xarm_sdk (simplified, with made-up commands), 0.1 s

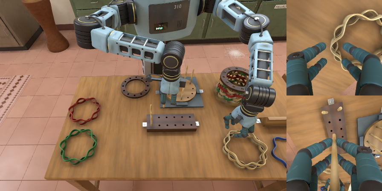R 489 -104 202, 1 0 -100, -92 40 -1, 3, tips 19 -10 131, 19 10 131, -19 6 130, -19 -6 130. L 612 164 77, 0 0 -100, 95 32 0, 31, tips 19 24 131, 19 -23 131, -19 -23 131, -19 23 131. Base. Camera 894 -263 742, -64 9 -76, 20 98 -5
right.set_servo_cartesian([489.4, -103.6, 201.9, -179.7, 0.3, -113.4])
right.set_gripper_position(22)
right.move_thumb(18.6, -9.5, 130.6)
right.move_index(18.6, 9.5, 131.2)
right.move_middle(-18.6, 5.6, 130.2)
right.move_ring(-18.6, -5.8, 130.0)
left.set_servo_cartesian([611.8, 163.9, 77.3, -179.7, -0.1, 108.4])
left.set_gripper_position(234)
left.move_thumb(18.6, 23.7, 131.2)
left.move_index(18.6, -23.3, 131.4)
left.move_middle(-18.6, -23.4, 131.4)
left.move_ring(-18.6, 23.4, 131.4)
base.move(0.0, 0.0, 0.0)

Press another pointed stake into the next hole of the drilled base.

right.set_servo_cartesian([449.8, -47.1, 213.3, -180.2, 0.3, -109.4])
right.set_gripper_position(0)
right.move_thumb(18.6, -1.4, 127.1)
right.move_index(18.6, -4.2, 124.5)
right.move_middle(-18.6, -4.9, 124.8)
right.move_ring(-18.6, 4.6, 124.7)
left.set_servo_cartesian([611.8, 164.1, 77.2, -179.8, 0.0, 108.4])
left.set_gripper_position(238)
left.move_thumb(18.6, 23.5, 131.3)
left.move_index(18.6, -23.7, 131.5)
left.move_middle(-18.6, -23.6, 131.5)
left.move_ring(-18.6, 23.7, 131.4)
base.move(-0.1, -0.1, 0.0)
